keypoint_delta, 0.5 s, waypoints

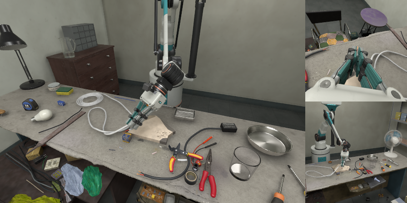R -83 395 478, -63 63 -44, -57 0 82, 6. Camera 521, -1 53 85, 100 1 0

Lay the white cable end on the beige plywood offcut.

R559519618542500469540501450
